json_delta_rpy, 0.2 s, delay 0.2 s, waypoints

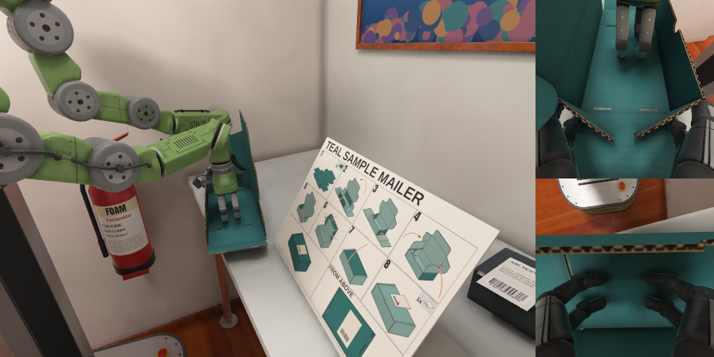R 453 105 2, 4 0 -100, 9 100 0, 46, tips 19 -31 131, 18 31 131, -18 32 131, -18 -33 132. L 475 264 29, -6 -69 -73, -100 9 0, 126, tips 19 83 139, 18 -81 142, -18 -68 147, -18 70 146. Base. Camera 375 -710 490, 22 88 -42, 96 -27 -7

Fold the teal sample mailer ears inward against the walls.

{"right": {"position": {"x": -3.9, "y": -3.2, "z": -16.0}, "rotation": {"roll": -0.2, "pitch": -0.3, "yaw": -0.2}, "grip": 0.52, "thumb": {"thumb_x": 0.0, "thumb_y": -6.9, "thumb_z": 5.0}, "index": {"index_x": 0.0, "index_y": 11.6, "index_z": 5.0}, "middle": {"middle_x": 0.0, "middle_y": 0.0, "middle_z": -0.1}, "ring": {"ring_x": 0.0, "ring_y": 0.3, "ring_z": 0.5}}, "left": {"position": {"x": -3.4, "y": -2.4, "z": -11.4}, "rotation": {"roll": 0.2, "pitch": 0.3, "yaw": -0.4}, "thumb": {"thumb_x": -0.4, "thumb_y": -6.7, "thumb_z": 5.0}, "index": {"index_x": 0.0, "index_y": 7.4, "index_z": 3.1}, "middle": {"middle_x": 0.0, "middle_y": 1.0, "middle_z": 0.5}, "ring": {"ring_x": 0.0, "ring_y": -1.9, "ring_z": 0.8}}, "base": {"forward": 0.1, "left": 0.2, "turn_left": 0.0}}
